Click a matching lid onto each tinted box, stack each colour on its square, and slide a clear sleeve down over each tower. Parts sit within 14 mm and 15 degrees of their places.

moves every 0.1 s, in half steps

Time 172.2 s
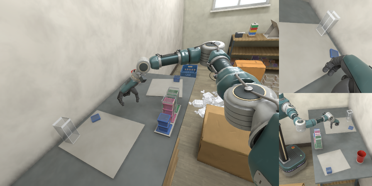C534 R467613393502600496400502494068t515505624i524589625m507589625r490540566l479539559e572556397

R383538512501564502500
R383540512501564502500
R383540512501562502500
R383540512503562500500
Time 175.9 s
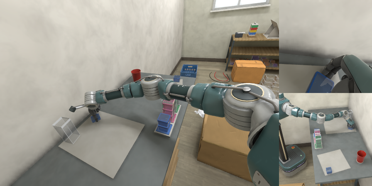C534 R406640400498600499450499587053t515511625i523579625m507579626r490540566l479539559e504579374

Rt501516498i500493499m500493498r500500499
Rt503534493i499485498m499485496r500500497l501501498
R507496500500502500500t504547485i498478495m499479493
R523486508500504500500t504544486r500500497l501500497
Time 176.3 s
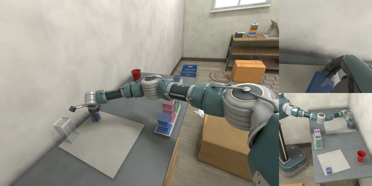C534 R407640400498600499451499587049t515514624i524578625m506579625r490540563l479540557e504578375

R546474524498508501500t504545484i498475494m499476492r500500497l500500498
R575470543498512501500t504545485l500500498
R598474555498516501500r500500497l500500498
R612478560497516502500
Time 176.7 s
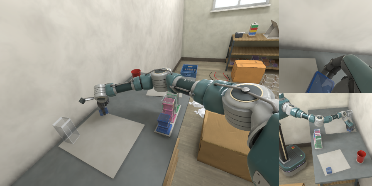C534 R422635409497600499459500591049t515514624i524578625m506578625r490540560l479539555e516576385

R616480562496518501500r500501497l500501498
R615482565496518501500
R614484564497518500500t504546484r500501498l500501498
R617486564497518500500
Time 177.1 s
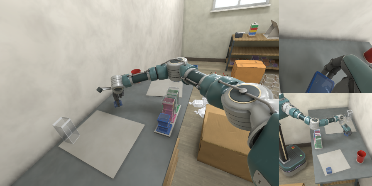C534 R446632423496600497471502596049t515514624i524578625m506578625r490541558l478541552e537569395

R617488564497518500500r500501498l500501498
R617488564497518502500
R615488565497518502500
R615488565498520501500i497475494r499502499e577466504
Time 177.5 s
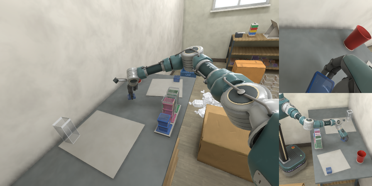C534 R469630437494600495484504599049t515514624i524578625m506578625r490542556l478541551e555560398

R617490564498520501500e573470499
R617492564497518502500e571474496
R618490566497518500500
R617490564498518501500
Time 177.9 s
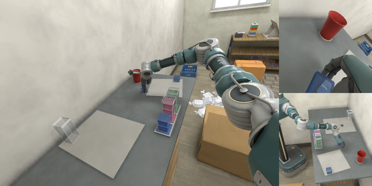C534 R493628451493600494497505600049t515514624i524578625m506578625r490543556l478542551e571554397

R617492564498518501500
R615492565498520501500
R615492565498520501500
R614492564498518501500
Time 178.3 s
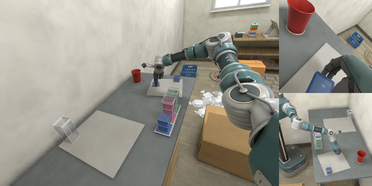C534 R516627465490599494511507599049t515514624i524578625m506578625r490543556l478542551e581549395

R615492565498518501500
R614494564500518503500
R614494564500520503500
R614494564500518503500
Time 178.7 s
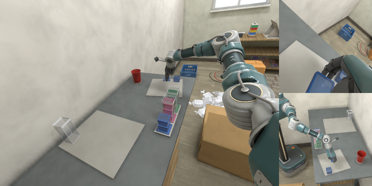C534 R540626479488599494524509597049t515514624i524578625m506578625r490543556l478542551e588548393

R614494564498518501500
R609496560498518501500
R600498554498518501500
R579500542501514502500
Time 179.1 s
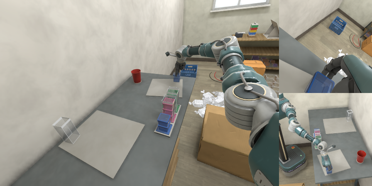C534 R561625492486599494535510593049t515514624i524578625m506578625r490543556l478542551e589554393

R555500529503510500500
R526500513
hold
hold
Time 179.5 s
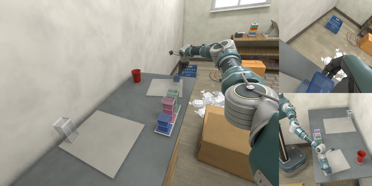C534 R567625495485599496538510592049t515514624i524578625m506578625r490543556l478542551e588557394

hold
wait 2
R497498495
R494498495
hold
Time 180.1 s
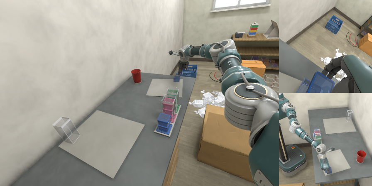C534 R566625495485599496538509592049t515514624i524578625m506578625r490543556l478542551e587557394

hold
hold
R489510491500500503500
R479520488501500504500m500477493
R475522486
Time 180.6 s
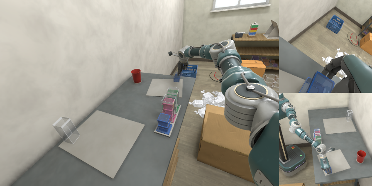C534 R564627494484599496538510592049t515514624i524578625m506578625r490543556l478542551e588557394

R478516486
R479508488
R483504490
R489506491505500489500
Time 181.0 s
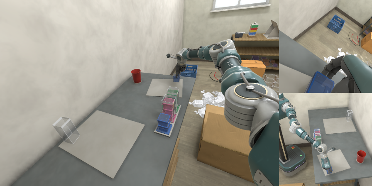C534 R560630492483599496538510592049t515514624i524578625m506578625r490543556l478542551e587557394

R493512493509500479500
R495518493509500479500
R497522495505500487500
R499522496
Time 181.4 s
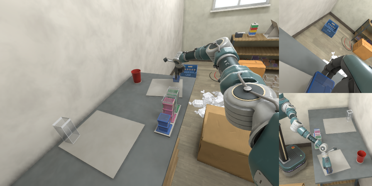C534 R560633492495600502538500592049t515514624i524578625m506578625r490543556l478542551e584555395

R498526497
R498526497
R498524497
hold
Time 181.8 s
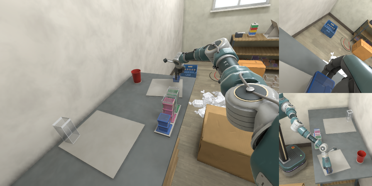C534 R560633492496600503538499592049t515514624i524577625m507578625r490543556l478542551e583556395

hold
R498500497
R497476495
R494458485499492498500
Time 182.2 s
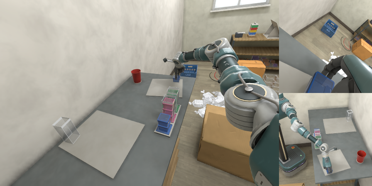C534 R560633492496600501538500592049t515513624i524577625m506578625r490543556l478542551e583555395

R491442467500482500500
R484432443500468500500
R474432430500454500500
R467438420500444500500
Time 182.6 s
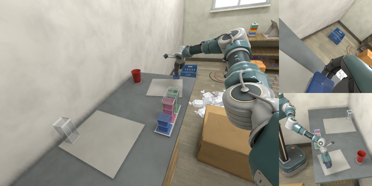C534 R557620483497600500518500598049t515513624i524577625m506578625r490543556l478542551e595545389

R464444415501442502500
R464448412500440503500
R462450412498438501500
R462454412498438501500
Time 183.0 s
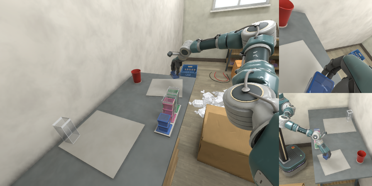C534 R550610466496600499477501597049t515513624i524577625m506578625r490543556l478542551e610540379

R462456412498438501500
R463460411498438501500
R461460410498436501500
R459464409498436501500
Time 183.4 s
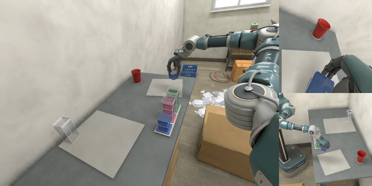C534 R543601448497600496438501578049t515513624i524577625m506578625r490543556l478542551e619543372

R459464409498436501500
R459466409498436501500
R461468407498436501500
R461472407498436501500
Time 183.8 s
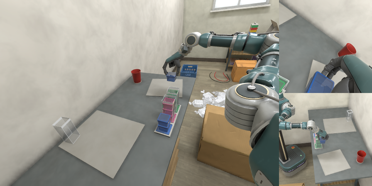C534 R535594429499600495410501544049t515513624i524577625m506578625r490543556l478542551e623550371

R459474409498434501500
R458476407498434501500
R457478405498434501500
R457480405498434501500
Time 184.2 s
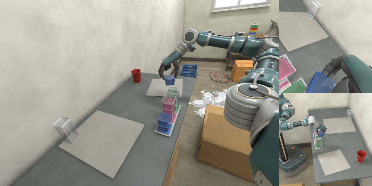C534 R528589411501600495400501500049t515514624i524577625m506578625r490543556l478542551e621555373

R458484407498434501500
R457490405497434500500
R459494404497434500500
R459502404498434501500
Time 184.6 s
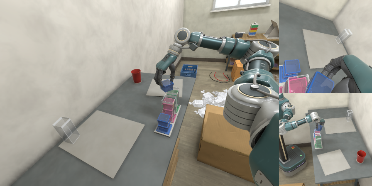C534 R520586392504600495411501455049t514514624i524577625m506578625r490543556l478542551e613558380

R460512406498436501500
R462526409500438500500
R464540412500440500500
R469562426500450500500
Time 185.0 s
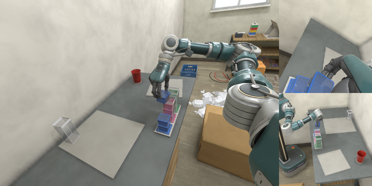C534 R513591374505600497439501421049t514514624i524577625m506578625r490543556l478542551e602560388

R475578441497462500500
R487574465499476498500
R494558482500488500500
R498532494
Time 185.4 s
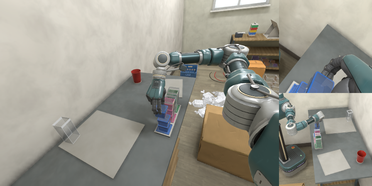C534 R510606365506600497456500410049t514514624i524577625m506578625r490543556l478542551e596561391

hold
hold
hold
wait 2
R502500499
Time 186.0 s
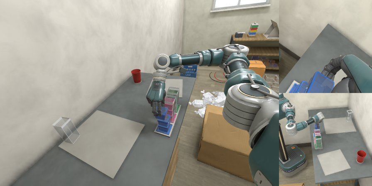C534 R510607365506600497456500410049t514514624i524577625m506578625r490543556l478542551e596561391

hold
Ri498476495m499477492
R499500498
hold
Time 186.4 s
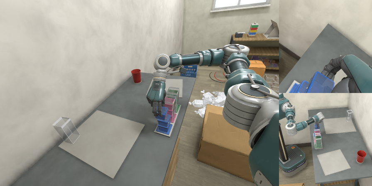C534 R510607365506600497456500410049t515514624i524578625m506578625r490543556l478542551e596561391

hold
R511504502499502498500
R519510506
R518514504
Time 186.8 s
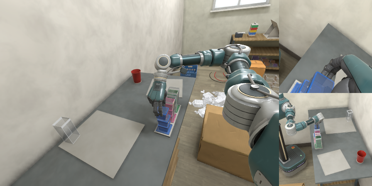C534 R512608366506600497455500411049t514514624i524578626m506578625r490543556l478542551e598561390

R511514502
R504512499
R502512499
hold
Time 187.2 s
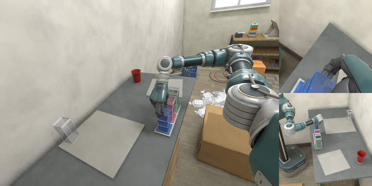C534 R514611367507600496455500411049t514514624i524578626m506578625r490543556l478542551e600561389

hold
hold
Rt504536491i498482497m499482495
Rt501513499i499494500m500494499
Rt500499500i500501500m500501500
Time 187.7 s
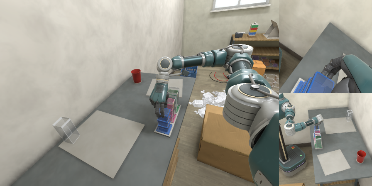C534 R514611367507600496455500411050t515513624i524578626m506578625r490543556l478542551e600561389

Rt500499500i500501500
Rt500499500i500502500m500502500
Rt500499500i500502500m500502500
Rt500495500i500505500m500505500r500499501l500499501
Rt500491500i500510500m500510500r500499502
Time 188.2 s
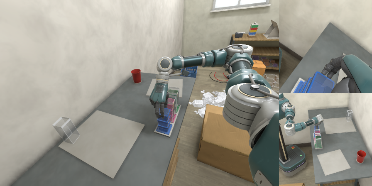C534 R514611367507600496455500411057t514509624i524582626m506582625r490543556l478541551e600561389

Rt500493500i500508500r500498506l501498505
Rt500497500m500504500r500499504l501499504
R499496498t501501500r501497504l501498504
R493480497500502500500r500499505l501500504
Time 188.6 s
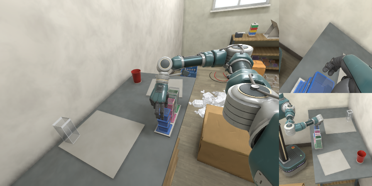C534 R514611367506600496455500411071t515503625i524589626m506589625r490541561l478539556e600561389

R482464496500506500500i500499500
R449460497500516500500t500501500l500500503
R414466497500528500500r500500502e438502527
R383474498500536500500r500500501l500500501
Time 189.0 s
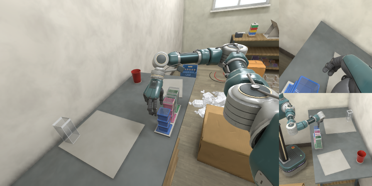C534 R504604367506600496446500416069t515504624i524589626m506589625r490540565l479539559e593561392

R367478496500540500500
R361484494501542502500
R361488494501544502500
R363490494501544502500
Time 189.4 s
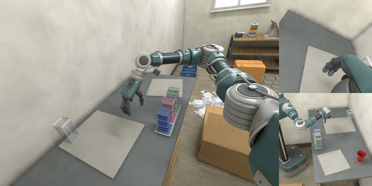C534 R476601366505600495424501435069t515505624i524589626m506589625r490540566l479539560e571560398

R362490496501544502500
R362492496504544502500
R362494496504544502500
R362496496501544502500
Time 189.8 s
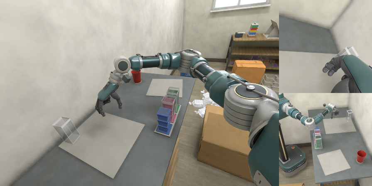C534 R447600365503600495408501461069t515505624i524589626m506589625r490540566l479539560e547563397

R363496497501544502500e380514470
R363498497504544502500e379508458
R363498497504546502500e380502448
R363502497503546500500
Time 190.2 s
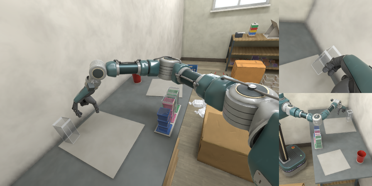C534 R419600364502600495400501491069t515505624i524589626m506589625r490540566l479539560e522565389

R364502496504544502500
R372504496504540502500
R383506498504538502500
R407508500503532500500
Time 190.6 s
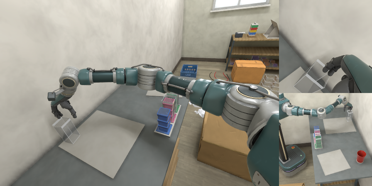C534 R391600363500600496402501520069t515505624i524589626m506589625r490540566l479539560e498564370

R433512499503524500500
R464508501504514502500
hold
hold
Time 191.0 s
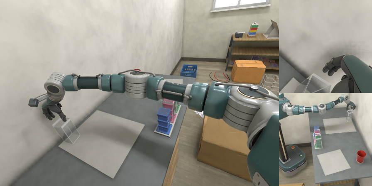C534 R381602363500600498405500531069t515505624i524589626m506589625r490540566l479539560e489563358

hold
R503500498500500500500
hold
R503504498t500497500i500504500m500503500
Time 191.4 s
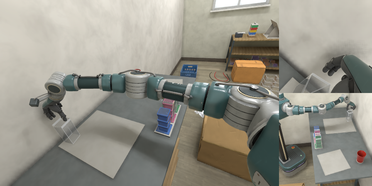C534 R382602363499600498405500531069t515505624i524589626m506589625r490540566l479539560e489563358

R503514498500498500500
R505528497t500497500m500503500
R505536497
R505536497
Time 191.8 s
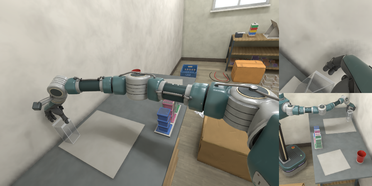C534 R382607363500600498405500530075t515502625i524592626m506592625r490540566l479539560e489565358

R503528498
R503518498e499502496
hold
hold
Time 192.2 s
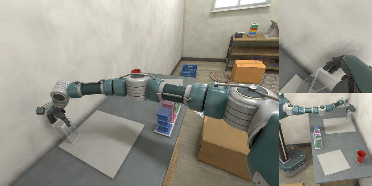C534 R382612363499600498405500530076t515502625i524592626m506592625r490540566l479539560e489566359

hold
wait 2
R506498498
R508498497
R508498497
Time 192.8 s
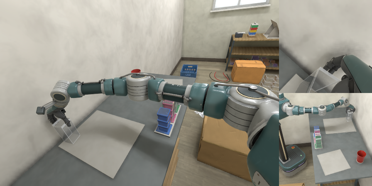C534 R382612363500600498405500530076t515502625i524592626m506592625r490540566l479539560e490566359

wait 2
Rt500501500i500501500m500499500
Rt500504500i500497500m500495500
hold
Rt500504500m500495500
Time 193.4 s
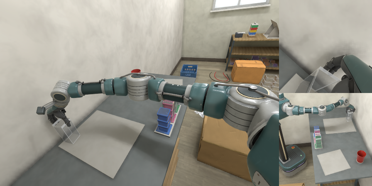C534 R382612363500600498405500530070t515504625i524590626m506588625r490540566l479539560e490566360

Rt500504500i500497500m500495500
Rt500504500m500495500
Rt500504500i500497500m500495500
Rt500504500i500497500m500495500
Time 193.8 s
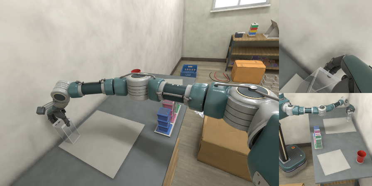C534 R382612363500600498405500530062t515508625i524587626m506583626r490540566l479539560e490566360

Rt500499500m500500499
Ri500497500
Ri500497500
Ri500497500
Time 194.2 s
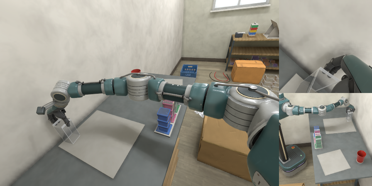C534 R382612363500600498405500530061t515507625i524583626m506583625r490540566l479539560e490566360

Ri500496500m500500501
Ri500496500
Ri500500499
Rt500508500i500498500m500497500r500500499l500500499
Rt501516499i499496499m500494498r500500497l501500497
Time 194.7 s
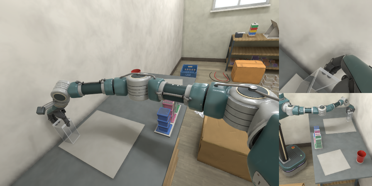C534 R382612363500600498405500530059t515508625i524582626m506583626r490540566l478539559e490566360

Rt501519498i499492499m500492498
R506496498i499491499r500500497
R518484497500494500500t501517498i499489499m500490498r500500497l501500497
R536468499500488500500
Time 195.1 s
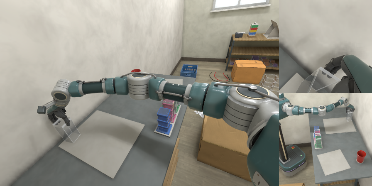C534 R384610363500600498404501528057t515510624i524582625m506582625r490540562l479539556e491566361

R566454500497480500500r500500497
R596450500497470500500t500518498m500491499r500501497l500500498
R618450500496462498500
R624452498496460498500
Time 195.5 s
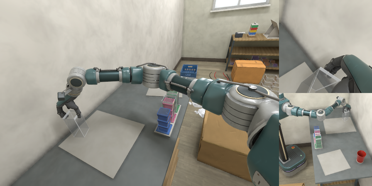C534 R404601363501600496400502507057t515510624i524581625m506582625r490540559l479539553e506565378

R625456497497460495500r500501498l500501498
R625458497497458495500
R628460497497458495500e592488550
R628460497497458495500t501518498r499501499l500501499
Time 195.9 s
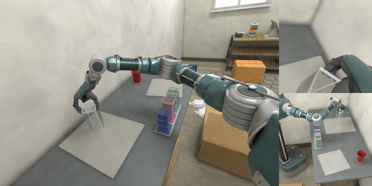C534 R429593363505600495402504479057t515510624i524581625m506582625r490541557l479540552e525564390

R628462497497458495500
R628464497498456494500
R626466498498456494500r500501499l500501500
R628466497498458494500
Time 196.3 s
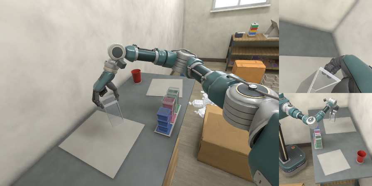C534 R455586364510599496413507451057t515510624i524581625m507582625r490542556l478541551e544562396

R628466497498458494500
R628466497498456494500e577500509
R628468497498456494500e572506505
R628470497499458496500e572508501
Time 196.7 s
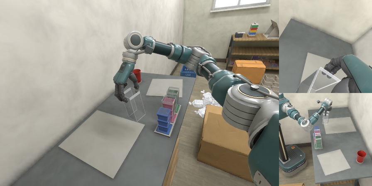C534 R481579364514599499432509428057t515510624i524581625m507582625r490543556l478542551e560561398

R626474498499458496500
R621478497499460496500
R599486498499466496500
R572496498499476496500
